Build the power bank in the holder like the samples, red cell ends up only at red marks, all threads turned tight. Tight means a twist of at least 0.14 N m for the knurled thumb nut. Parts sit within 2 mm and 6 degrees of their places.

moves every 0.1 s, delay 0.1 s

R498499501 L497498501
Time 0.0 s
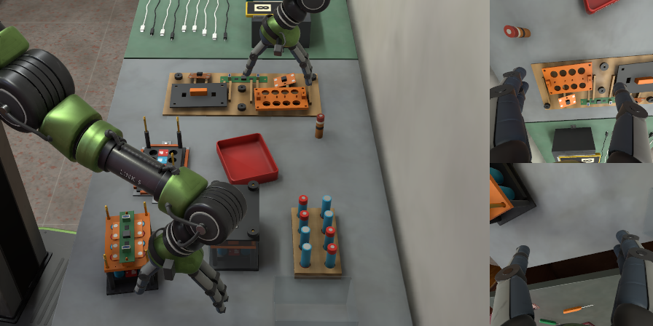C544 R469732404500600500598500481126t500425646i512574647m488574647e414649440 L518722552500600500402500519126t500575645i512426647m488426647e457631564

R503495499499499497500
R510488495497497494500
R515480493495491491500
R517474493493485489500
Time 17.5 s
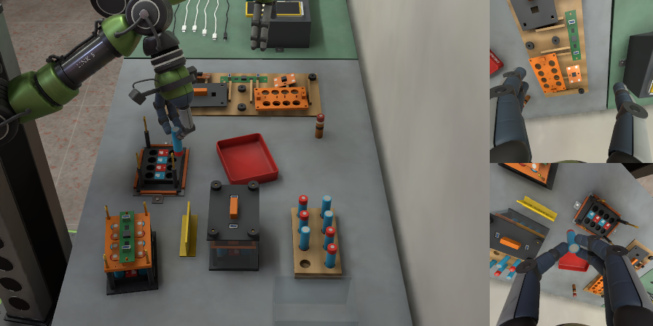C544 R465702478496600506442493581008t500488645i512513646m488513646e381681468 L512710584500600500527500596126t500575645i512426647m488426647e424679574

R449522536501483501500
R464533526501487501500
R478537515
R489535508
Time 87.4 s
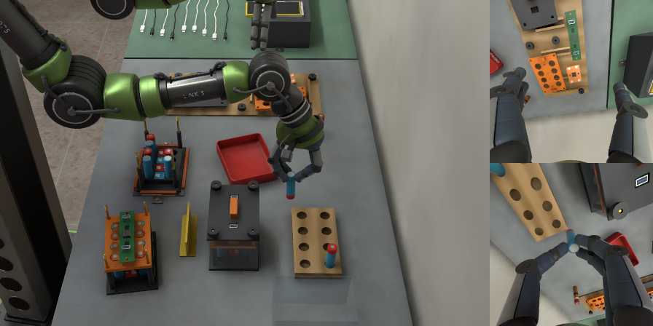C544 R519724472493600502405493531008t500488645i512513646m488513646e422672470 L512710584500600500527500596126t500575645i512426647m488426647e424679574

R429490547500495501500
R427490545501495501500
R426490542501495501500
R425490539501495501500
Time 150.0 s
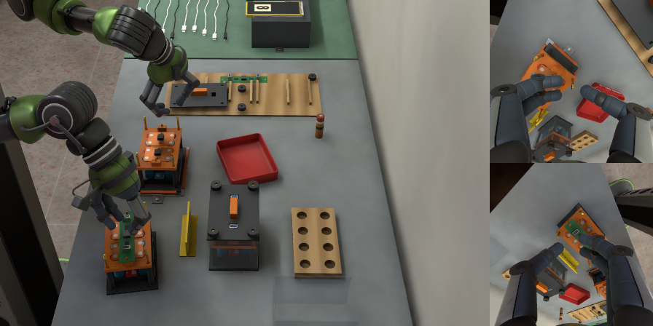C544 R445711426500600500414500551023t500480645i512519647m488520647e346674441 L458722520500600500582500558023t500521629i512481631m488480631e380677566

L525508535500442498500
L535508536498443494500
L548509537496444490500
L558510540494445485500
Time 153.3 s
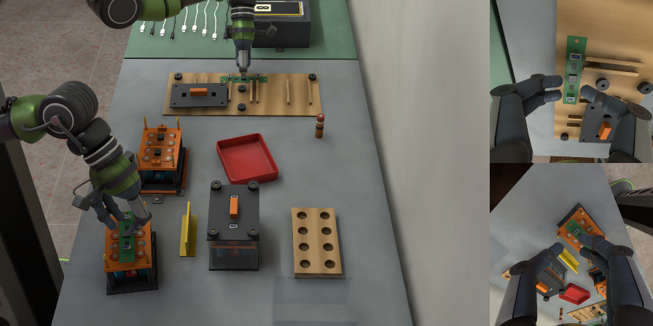C544 R445711426500600500414500551023t500480645i512519647m488520647e346674441 L497745589500600500500500400023t500521629i512480631m488480631e425678561

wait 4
L501508499
L503517500501500500500
L503521500
L502520500
L500513499
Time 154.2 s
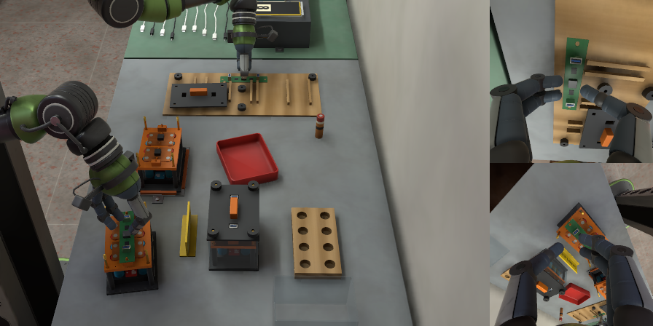C544 R445711426500600500414500551023t500480645i512519647m488520647e346674441 L498749589500600500500500400023t500521629i512480631m488480631e426677562

hold
L499502500
hold
L499501500t500501501
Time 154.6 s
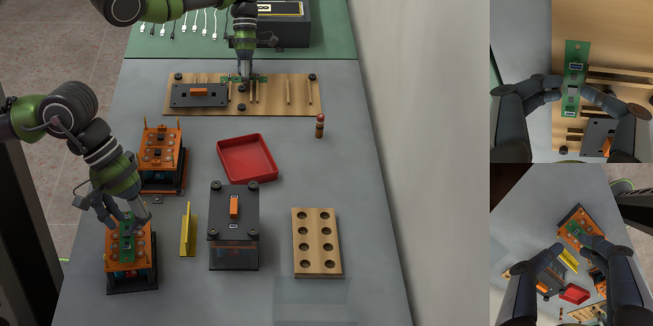C544 R445711426500600500414500551023t500480645i512519647m488520647e346674441 L498752589500600500500500400023t500520629i512480631m488480631e427677562

hold
Lt500496501i500505500m500505500
hold
Li500505500m500505500
Lt500496501i500501500m500504500
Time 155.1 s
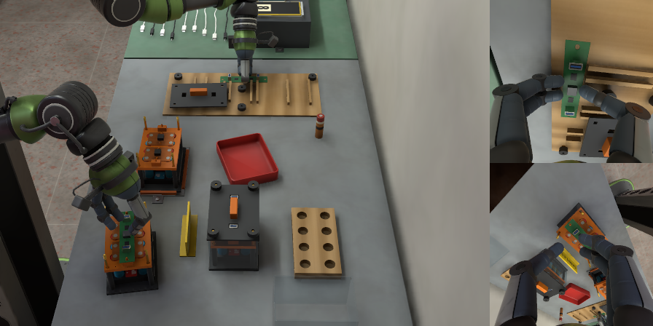C544 R445711426500600500414500551023t500480645i512519647m488520647e346674441 L498752589500600500500500400020t500519629i512482631m488482631e427677562

Lt500499499i500502499m500502499
Lt500497498i500503498m500503498
hold
Lt500496498i500504498m500504498
hold
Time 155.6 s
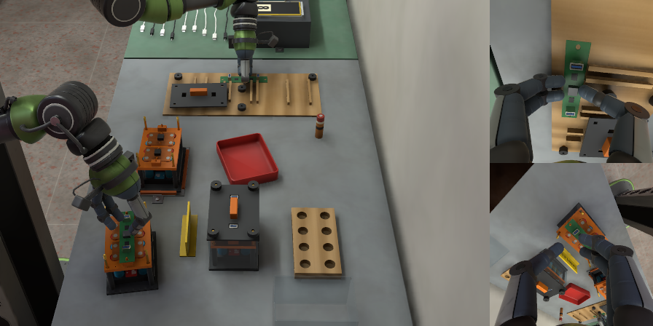C544 R445711426500600500414500551023t500480645i512519647m488520647e346674441 L499752589500600500500500400017t500518629i512483631m488483631e427677562

hold
L499500500
L499497500
L499490500
L499481499500502500500
L502469496501506498500
L506462492503513495500
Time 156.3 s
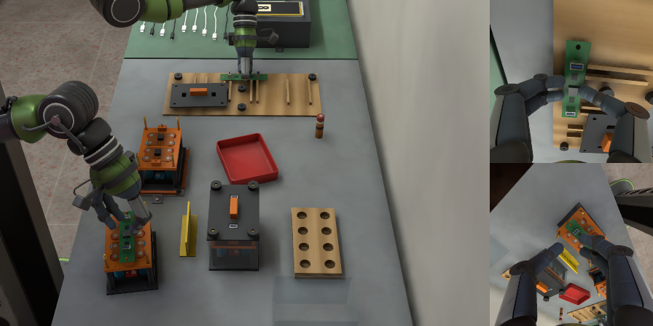C544 R445711426500600500414500551023t500480645i512519647m488520647e346674441 L499749589500600500499500400017t500518629i512484631m488484631e427677562

L516463488508523489500
L524470485513533483500
L527479480516543481500
L525485477518549482500
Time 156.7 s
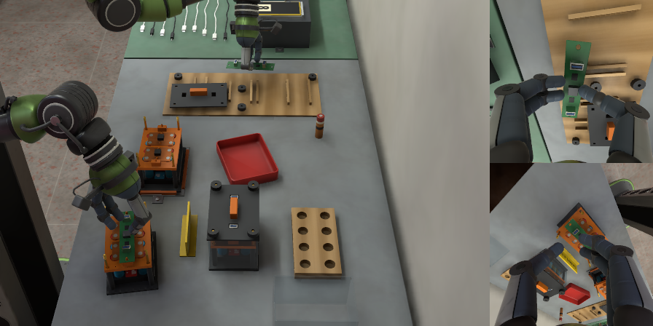C544 R445711426500600500414500551023t500480645i512519647m488520647e346674441 L504738586514599508474511404017t500518629i512484631m488484631e425678559

L519489473519552486500
L514491471520554489500
L508492469520555492500
L503492468520556494500
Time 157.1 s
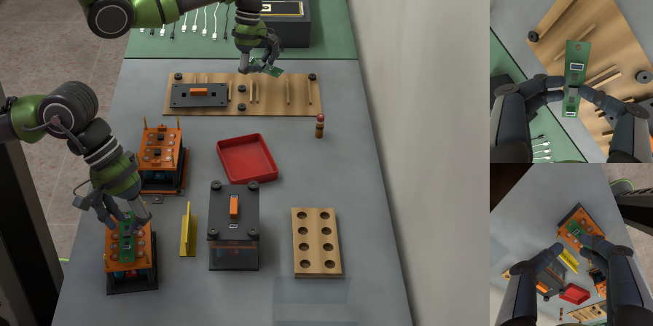C544 R445711426500600500414500551023t500480645i512519647m488520647e346674441 L511735578536592513431536437017t500518629i512484631m488484631e422679554

L497491467520556497500
L491491465520556500500
L486491464520556504500
L480491462519556506500
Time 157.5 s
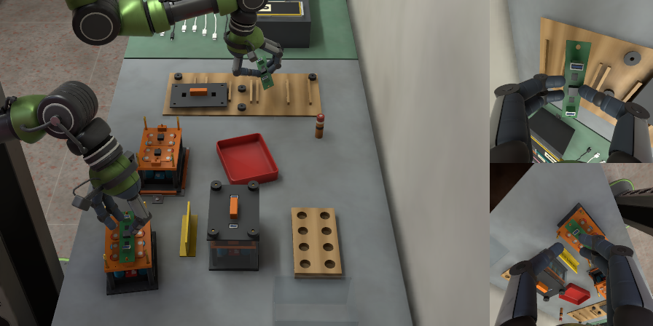C544 R445711426500600500414500551023t500480645i512519647m488520647e346674441 L511733569546589509412546488017t500518629i512484631m488484631e417680550

L474490460519556509500
L468490459518555511500
L462489457517555513500
L456489455516555514500
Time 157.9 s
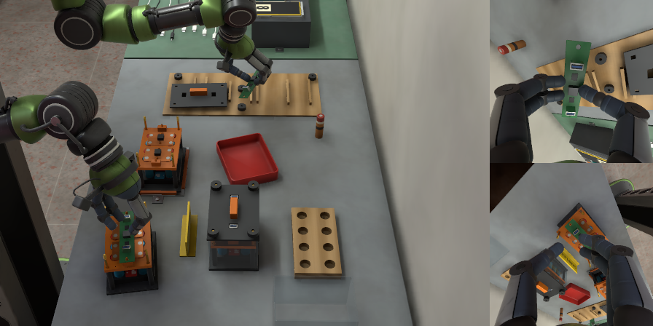C544 R445711426500600500414500551023t500480645i512519647m488520647e346674441 L503729555540592500424533557017t500518629i512484631m488484631e409681547

L450488454515556515500
L444488453514556516500
L438487454513556517500
L434487455511556517500
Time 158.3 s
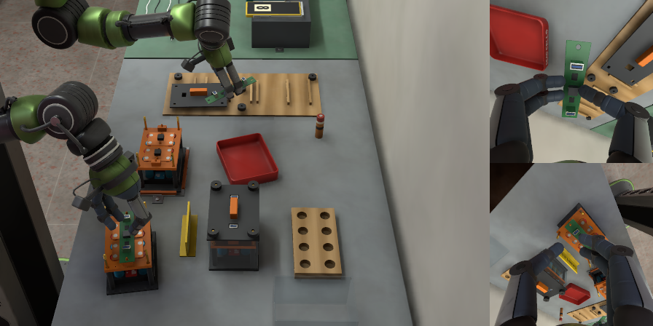C544 R445711426500600500414500551023t500480645i512519647m488520647e346674441 L487726540523597497468511594017t500518629i512484631m488484631e399681548

L434488458509556517500
L438489461508556515500
L450490463506557511500
L463490464503559506500
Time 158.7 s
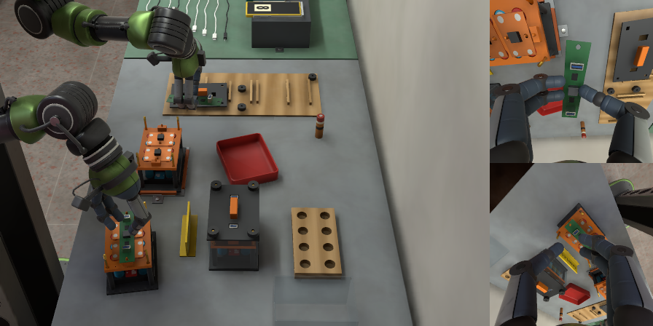C544 R445711426500600500414500551023t500480645i512519647m488520647e346674441 L466722526504600500528499596017t500518629i512484631m488484631e389680555

L472491463501559503500
L477492463500559502500
L478493463500558501500
L480496464499557501500
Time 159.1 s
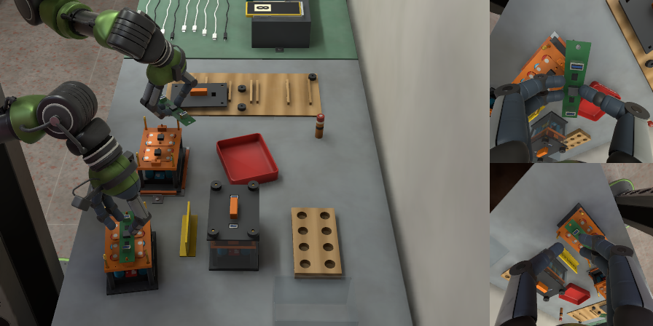C544 R445711426500600500414500551023t500480645i512519647m488520647e346674441 L457719515500600501580499560017t500518629i512484631m488484631e385678565

L482505467499551500500
L484515472498543500500
L489524481498530500500
L493528489499518500500
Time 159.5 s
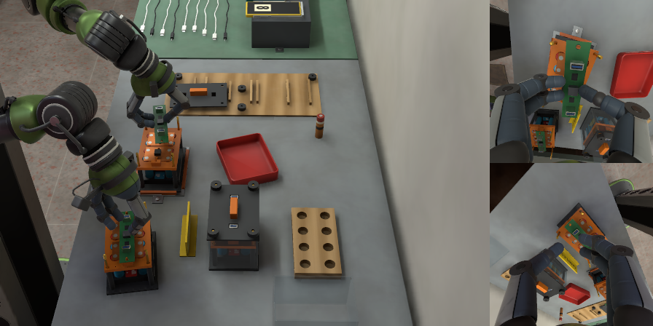C544 R445711426500600500414500551023t500480645i512519647m488520647e346674441 L451721505501600501600499510017t500518629i512484631m488484631e384676572

L497521495
L498513498
hold
hold
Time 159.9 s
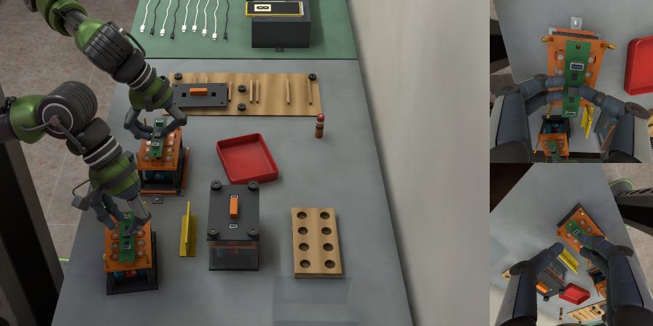C544 R445711426500600500414500551023t500480645i512519647m488520647e346674441 L450728503501600501600499499017t500518629i512484631m488484631e384675574

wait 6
L500500500
hold
hold
L501502501500501500500
L501504501
L500506501
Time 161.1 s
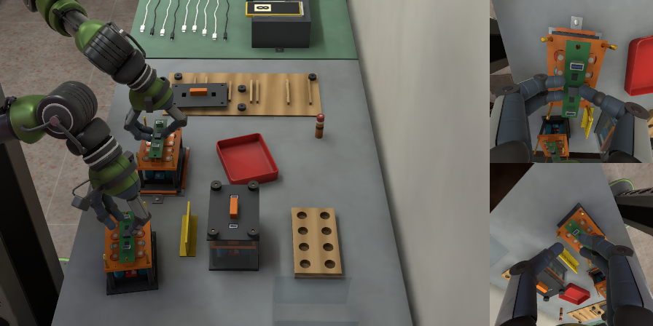C544 R445711426500600500414500551023t500480645i512519647m488520647e346674441 L450728503501600500600499499017t500518629i512484631m488484631e384675574

L500507500
L500507500
L500507500
L500505500499500500500
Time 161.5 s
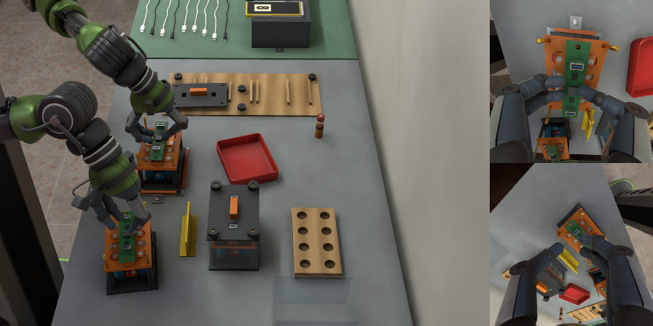C544 R445711426500600500414500551023t500480645i512519647m488520647e346674441 L451730503501600500600499498017t500518629i512484631m488484631e384675574

hold
hold
hold
hold
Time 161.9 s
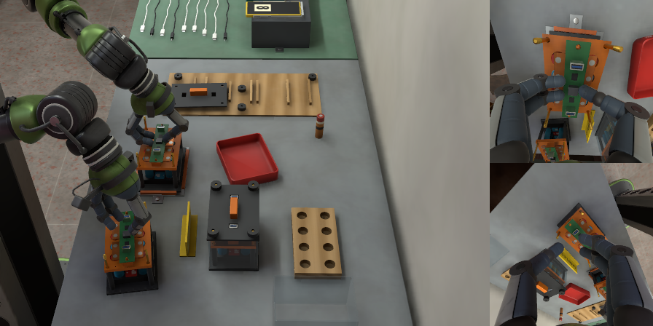C544 R445711426500600500414500551023t500480645i512519647m488520647e346674441 L451732503501600500600499498017t500518629i512484631m488484631e383675574

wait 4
R510501497500503500500t500491500i500509500m500508500 Lt500498499i500502500m500502499
R521502494500507500500t500483500i500517500m500517500 Lt500499500i500501500m500501500
R534504490500512500500t500476500i500524500m500524500 Lt500502500i500498500m500498500
R544506488500515500500t500473500i500528500m500528500 Lt500503500i500497500m500497500
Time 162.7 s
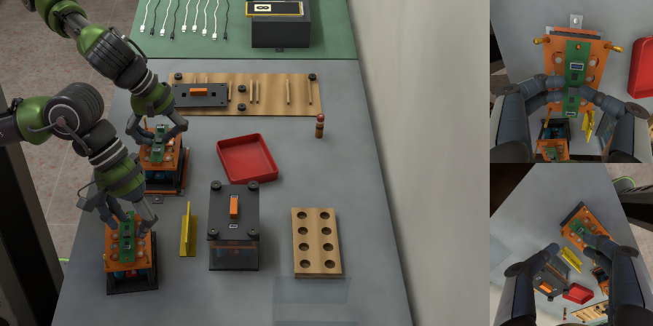C544 R447711425500600500416500554036t500473645i512525647m488525647e349676441 L450732503501600500600499498017t500518629i512484631m488484631e383675574

R555507484500519500500t500472500i500529499m500529499
R563508482500522500500t500479500i500522499m500522499 Li500497500m500497500
R569509480499524500500
R573509479499525500500 L499499501
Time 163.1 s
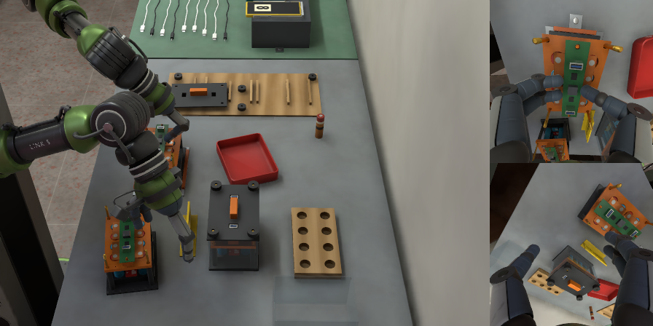C544 R465714420500600501430499571103t500439646i512559647m488560647e367680440 L451732503501600500600499498023t500521629i512481631m488481631e383675574

R574509479499526499500i500502500 L499489501
R575509479499526499500 L500479504500498500500
R575509479499526499500 L503471513500491500500
R574508478500526499500 L505471524500483500500
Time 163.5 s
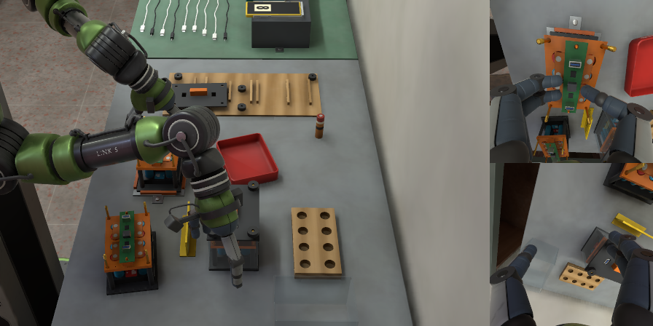C544 R489717413500600500452499588109t500437646i512563646m488563647e394681437 L451728504501600499600499499024t500521629i512480631m488480631e383675575

R572508479500525499500 L508478535501475500500
R568507480500524500500 L511488544501469500500
R561507482499521500500 L513496549501465501500
R553506484499519500500 L513500552500462500500
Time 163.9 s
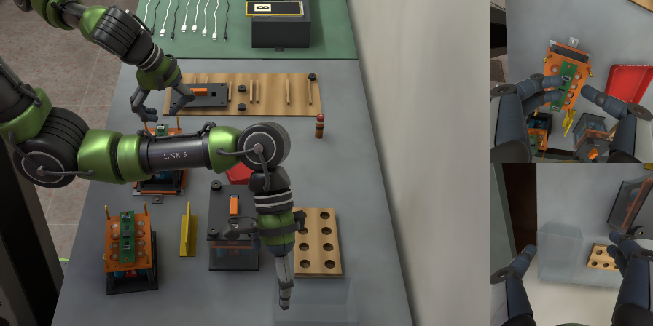C544 R512720406499600501478499598109t500437646i512563646m488563647e420673434 L454722515500600500597500525024t500521629i512480631m488480631e379674574

R542505487499515499500 L513502554500461500500
R532503490499512499500 L513503554501461500500
R520501494 L513503554501462500500
R510500497500504499500 L513503554501462500500
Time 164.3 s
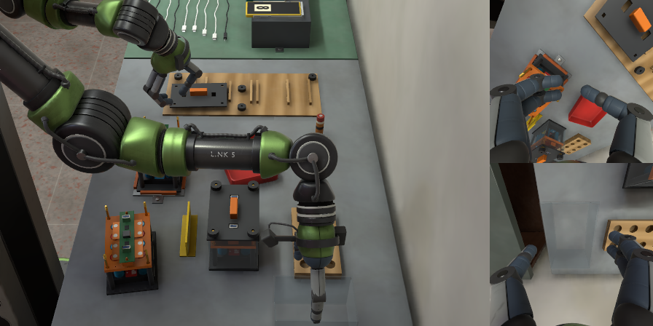C544 R526722402500600500494500600109t500437646i512563646m488563647e438662431 L459722531500600499578501563024t500521629i512480631m488480631e372674567

L514503554501461500500
L514503554501461500500
R499499500500500500500 L514502553501462500500
L514502552501464500500
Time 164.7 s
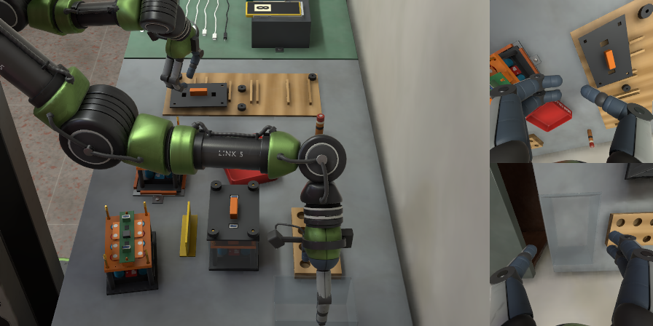C544 R528722401500600500497500600109t500437646i512563646m488563647e441659430 L464723548500600499545501589024t500521629i512480631m488480631e372676556

L512502547501467500500
L510502541501471500500
L508501533501477500500
L506501526501482500500
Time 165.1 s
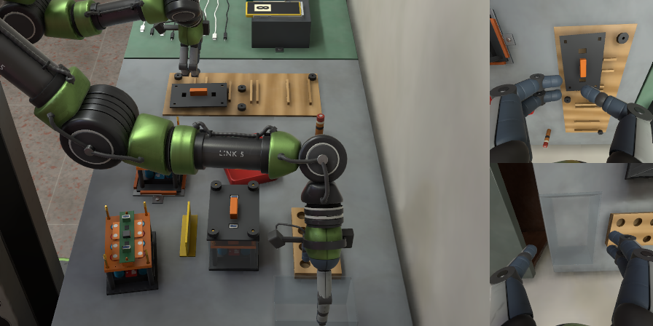C544 R528722401500600500497500600109t500437646i512563646m488563647e441659430 L467724561500600499515501599024t500521629i512480631m488480631e379678548

L504500517501489500500
hold
L500500503500497500500
L499500501500499500500
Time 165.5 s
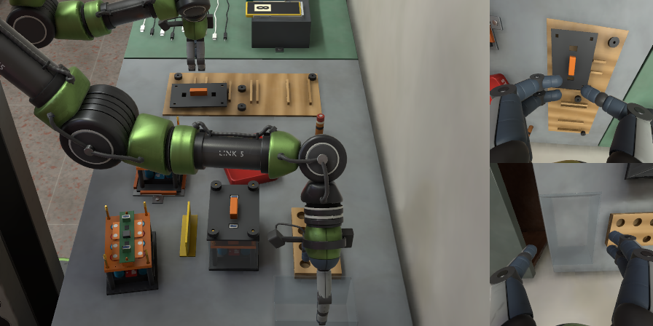C544 R528722401500600500497500600109t500437646i512563646m488563647e441659430 L469725568500600500499500600024t500521629i512480631m488480631e384680546

hold
L499499500
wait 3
R498508501500505500500
R498516501500510500500
R498523501500510500500
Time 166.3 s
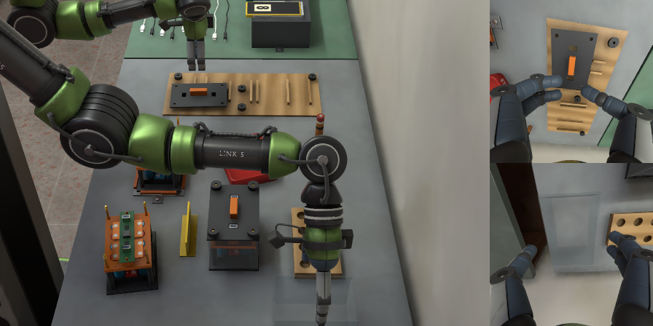C544 R528723401500600500499500600109t500437646i512563646m488563647e442659430 L469724568500600500498500600024t500521629i512480631m488480631e384680546

R499525500
R499523500
R498519500
R498511500
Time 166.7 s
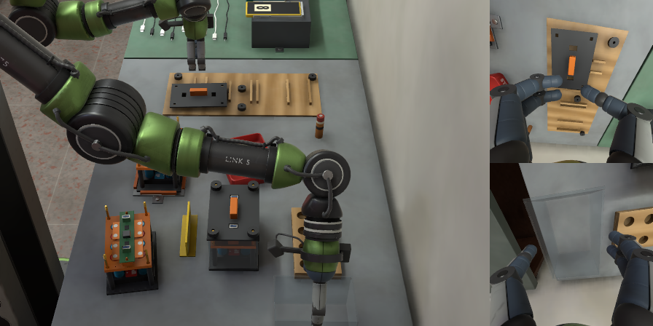C544 R528731402500600500506500600109t500437646i512563646m488563647e445657430 L470725568500600500498500600024t500521629i512480631m488480631e384680546

R499505500t500504500i500495500m500496500
Rt500511500i500488500m500488500
Rt500511500i500488500m500488500
Rt500501500i500498500m500498500
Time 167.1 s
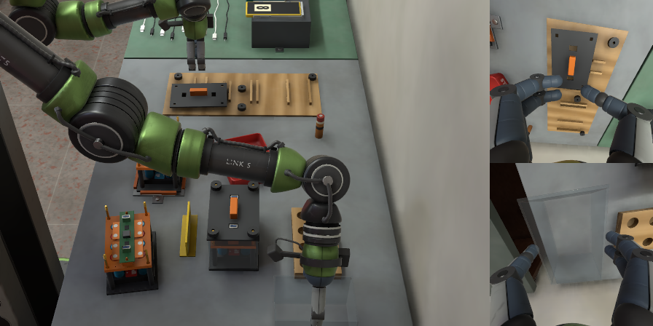C544 R528733402500600500506500600096t500443646i512556646m488556647e445656430 L469724568500600500498500600024t500521629i512480631m488480631e384680546

Rt500504501i500497501m500497501
Rt500508501i500495501m500495501
R498498500t500511500i500492500m500492500
R498492500t500509500i500493500m500493500
R498483500m500492500
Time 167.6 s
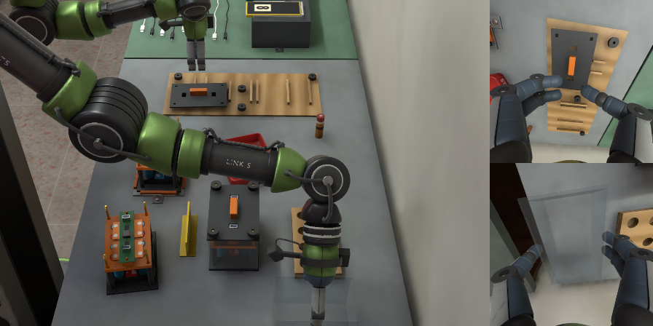C544 R528733401500600500506500600090t500446646i512553647m488554647e445656430 L469724568500600500498500600024t500521629i512480631m488480631e384680546

R499470501
R498459502500499500500
R494447506500497500500
R489440512500494500500
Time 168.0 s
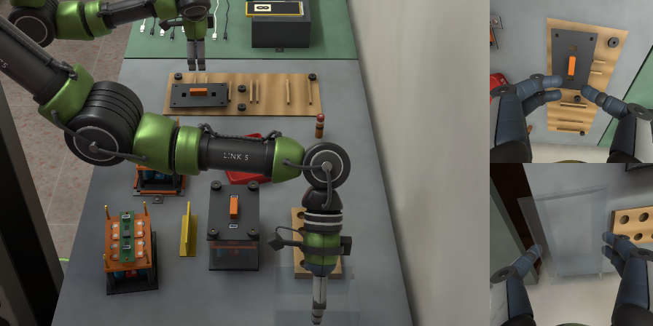C544 R528726402500600500506500600090t500446646i512553647m488553647e443658430 L469724568500600500498500600024t500521629i512480631m488480631e384680546

R480437524500489500500
R471441535500484500500
R462452547500479500500
R456465555500475501500
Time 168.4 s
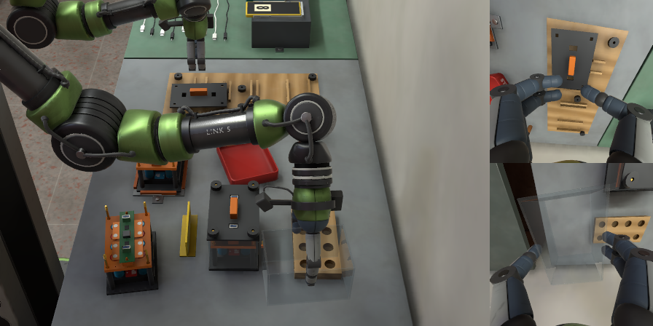C544 R523708408500600500496500600090t500446646i512553647m488553647e436664433 L469724568500600500498500600024t500521629i512480631m488480631e384680546

R451478561500472501500
R449488564500470501500
R448495565500469501500
R448498566501469501500
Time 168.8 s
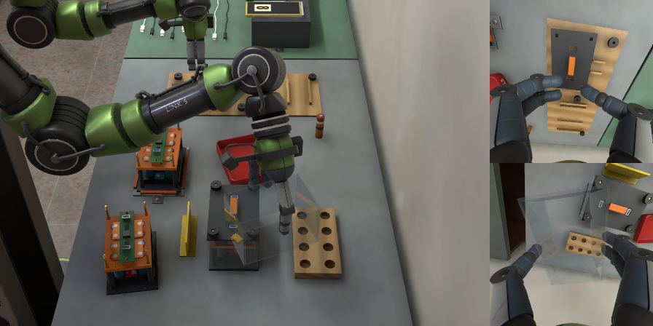C544 R507698429500600499464501593090t500446646i512553647m488553647e422672440 L469724568500600500498500600024t500521629i512480631m488480631e384680546

R448500566501470500500
R448500566501470500500
R448501565500470500500
R448500565500469500500
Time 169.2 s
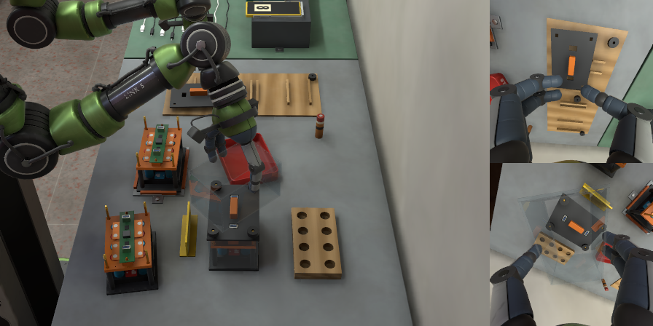C544 R491698450500600499436501577090t500446646i512553647m488553647e406678444 L469724568500600500498500600024t500521629i512480631m488480631e384680546

R447500566500469501500
R448500566501469501500
R448500566501470501500
R448501565501470500500
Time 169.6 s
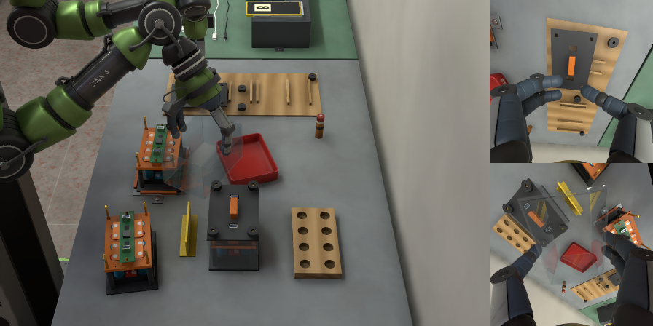C544 R477698468500600499416501555090t500446646i512553647m488553647e393681444 L469724568500600500498500600024t500521629i512480631m488480631e384680546

R449501564501470500500
R451501561501471500500
R456500555501474501500
R461502548501478501500
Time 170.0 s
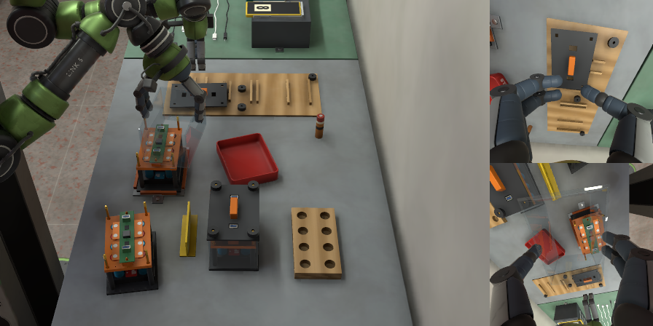C544 R460699490501600499402501521090t500446646i512553647m488553647e386681442 L469725568500600500498500600024t500521629i512480631m488480631e385680546

R471507536501483501500
R481513525501489500500
R489512513
hold
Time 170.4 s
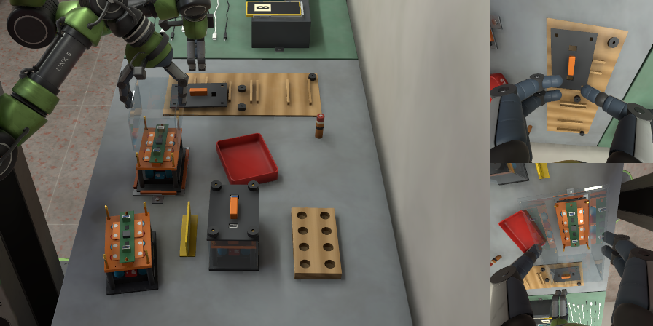C544 R452701502501600499400501503090t500446646i512553647m488553647e384681442 L469725568500600500498500600024t500521629i512480631m488480631e385680546

R497503502500499500500
hold
R499500500
hold
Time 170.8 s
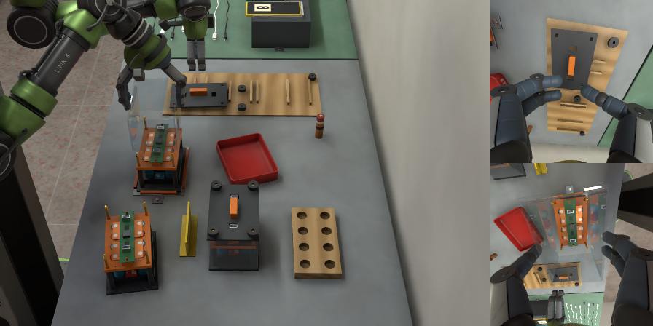C544 R451703503501600500400501502090t500446646i512553647m488553647e384681441 L469725568500600500498500600024t500521629i512480631m488480631e385680546

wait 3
R499499499
hold
hold
R496500498
R494501497
R494508497
R496515498
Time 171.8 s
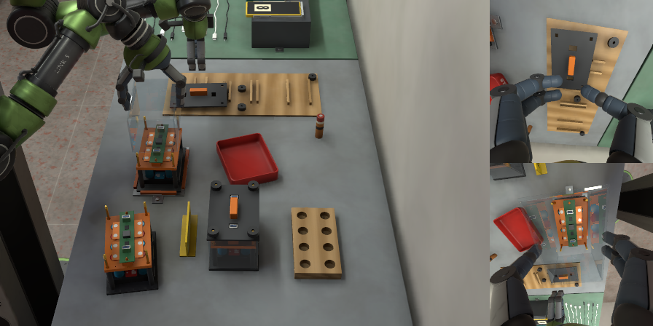C544 R451703502501600500400501502090t500446646i512553647m488553647e383681441 L469725568500600500498500600024t500521629i512480631m488480631e385680546

R498522499
R499526500
R499526500
R498525499
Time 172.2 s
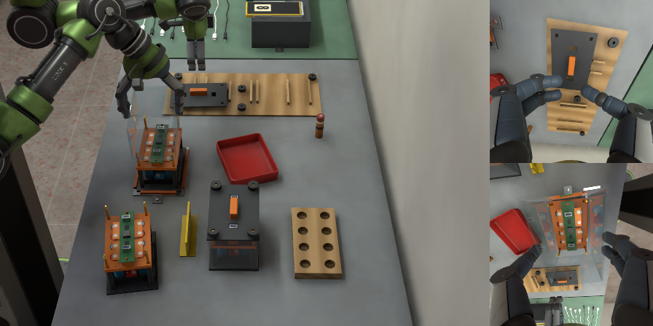C544 R450709502501600500400501502090t500446646i512553647m488553647e382681439 L469725568500600500498500600024t500521629i512480631m488480631e385680546

R498524499
R498526500500500500500
R498528500
R499533499
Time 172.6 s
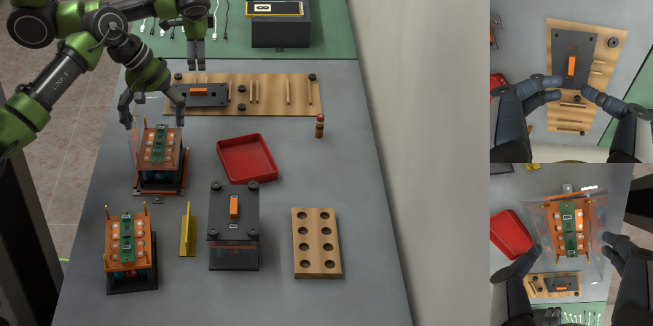C544 R450715502501600500400501502090t500446646i512553647m488553646e380681437 L469724568500600500498500600024t500521629i512480631m488480631e385680546

R500532499
R500526500
R499519500
R498514500
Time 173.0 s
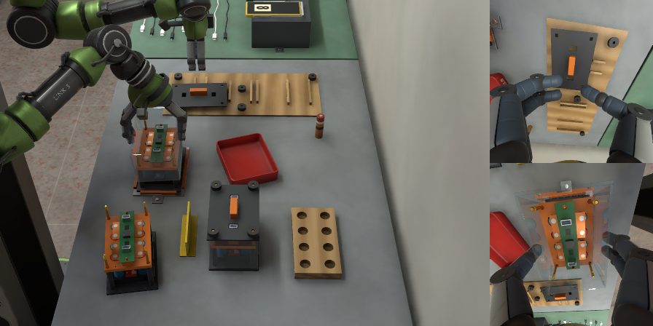C544 R450726502500600499400500502090t500446646i512553647m488553646e379681436 L470725568500600500498500600024t500521629i512480631m488480631e385680546

R498510499
hold
hold
hold
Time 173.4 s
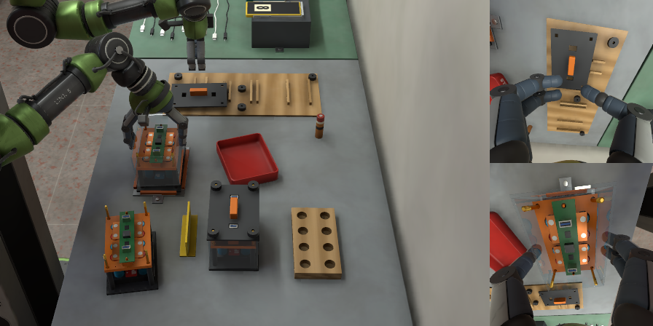C544 R450730502500600499400500502090t500446646i512552646m488553646e379681435 L469725568500600500498500600024t500521629i512480631m488480631e385680546

hold
R499500499
hold
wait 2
Lt500500501
